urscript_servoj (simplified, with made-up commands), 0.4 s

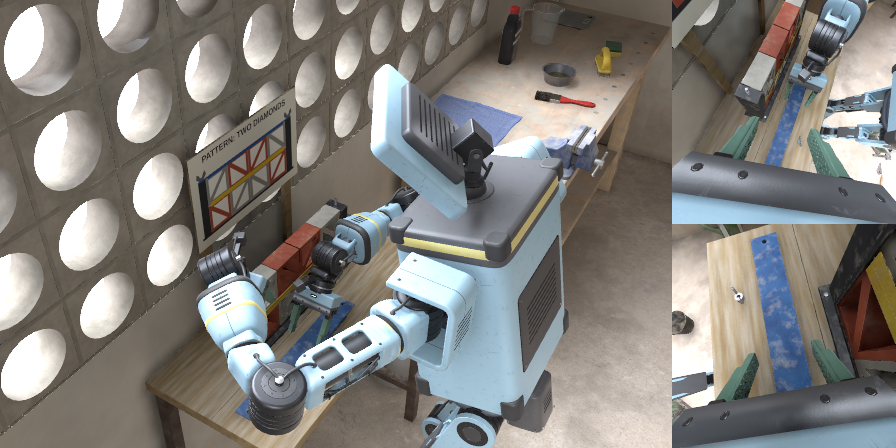R joints 67 11 -82 94 -119 61 -12, 373 126 59, 0 53 -85, 100 0 0, 74. L joints 103 77 -81 116 -63 72 -44, 402 283 314, 10 -57 -82, -99 -16 0, 68. Torso joints 493. Base. Camera -373 1205 1453, 41 -67 -62, -85 -53 1
right: servoj([1.1633, 0.1843, -1.4280, 1.6319, -2.0841, 1.0598, -0.2104])
right: rq_move(84)
left: servoj([1.8003, 1.3456, -1.4119, 2.0274, -1.0960, 1.2507, -0.7621])
left: rq_move(98)
set_torso([0.493])
set_base([0.000, 0.000, 0.0000])

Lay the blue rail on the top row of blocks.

right: servoj([1.1518, 0.1563, -1.4356, 1.5899, -2.0903, 1.0431, -0.2224])
